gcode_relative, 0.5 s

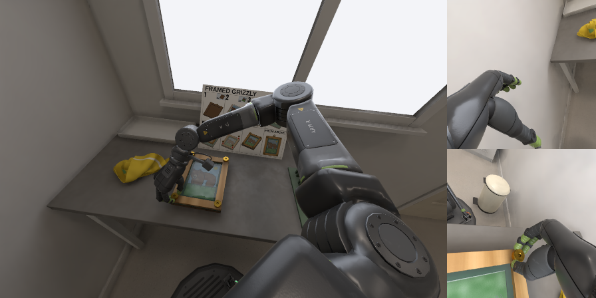R 397 -83 49, 0 -1 -100, -21 98 -1, 17, tips 15 30 125, 24 62 126, 6 63 125, -10 43 56, -22 42 51. L 297 407 349, 0 0 -100, -100 0 0, 96, tips 15 12 123, 21 -106 124, 4 -106 125, -13 -107 122, -28 -104 102. Base. Head -36 41. Camera 108 -49 541, 55 -45 -71, -59 -81 6

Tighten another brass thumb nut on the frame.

T1 G91 G1 X0.1 Y0.8 Z0.4 A0.2 B0.0 C-1.2 S12.9
T1 M100 (thumb) -1.7 -8.6 1.8
T1 M100 (index) 0.9 3.9 0.8
T1 M100 (middle) 0.4 3.8 1.7
T2 G91 G1 X0.4 Y0.2 Z-0.2
